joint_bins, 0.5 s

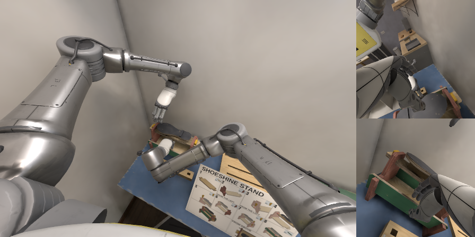R joints 70 -1 -108 93 26 -98 136, 498 167 139, 20 -3 -98, 96 -19 20, 32, tips 15 27 134, 25 75 135, 7 75 135, -11 75 131. L joints 93 45 -91 92 124 -105 -125, 577 204 369, 3 16 -99, 98 -19 0, 83, tips 11 -1 134, 25 -101 135, 6 -101 135, -11 -101 132. Torso joints 924. Base. Camera 137 19 804, 69 14 -71, 20 -98 0

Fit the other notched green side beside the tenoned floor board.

155 160 163 204 172 99 134 79 128 128 128 128 128 128 128 128 128 128 128 128 128 128 128 128 128 128 128 205 128 128 128 128 128 128 128 128 128 128 128 128 127 128 128 128
